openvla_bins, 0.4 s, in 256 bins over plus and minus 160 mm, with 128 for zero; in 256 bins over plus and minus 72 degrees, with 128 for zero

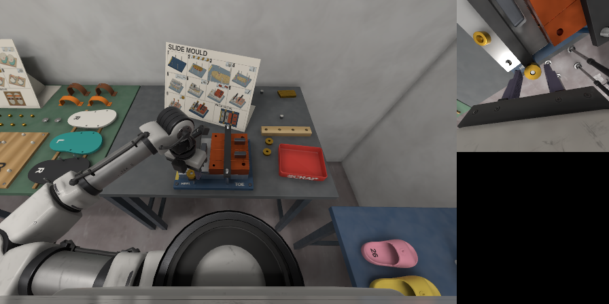R -122 67 598, -1 58 81, 92 33 -22, 45. Base. Head 0 54. Camera 608, 0 -58 -81

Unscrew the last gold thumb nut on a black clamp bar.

128 129 130 128 128 128 11 128 128 128 128 128
